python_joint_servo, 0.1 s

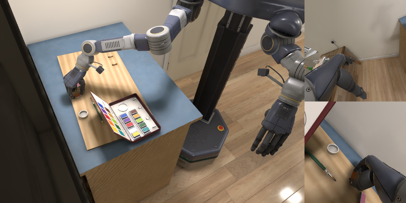R joints 1 89 109 64 -63 -51 -65, 606 -478 24, 0 0 -100, 96 -28 0, 13, tips 15 28 125, 15 68 126, 6 44 72, -10 40 64, -21 39 58. L joints 51 81 -50 95 60 -99 28, 537 281 247, 0 0 -100, -100 0 0, 96, tips 15 12 123, 21 -106 124, 4 -106 125, -13 -107 122, -28 -104 102. Torso joints 520. Base. Camera 1093 145 877, -58 -28 -76, -51 86 8
right.servo_j([0.012, 1.558, 1.895, 1.117, -1.095, -0.896, -1.127])
right.gripper.move(0.013)
right.move_thumb(0.015, 0.028, 0.125)
right.move_index(0.015, 0.068, 0.126)
right.move_middle(0.006, 0.044, 0.072)
right.move_ring(-0.010, 0.040, 0.064)
right.move_little(-0.021, 0.039, 0.058)
left.servo_j([0.894, 1.408, -0.869, 1.655, 1.053, -1.723, 0.485])
left.gripper.move(0.096)
left.move_thumb(0.015, 0.012, 0.123)
left.move_index(0.021, -0.106, 0.124)
left.move_middle(0.004, -0.106, 0.125)
left.move_ring(-0.013, -0.107, 0.122)
left.move_little(-0.028, -0.104, 0.102)
torso.move(0.520)
base.move(0.000, 0.000, 0.000)

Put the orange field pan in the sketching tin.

right.servo_j([0.011, 1.558, 1.894, 1.118, -1.101, -0.900, -1.122])
right.gripper.move(0.000)
right.move_thumb(0.016, 0.042, 0.121)
right.move_index(0.017, 0.052, 0.122)
right.move_middle(0.006, 0.044, 0.069)
right.move_ring(-0.010, 0.040, 0.061)
right.move_little(-0.020, 0.039, 0.055)
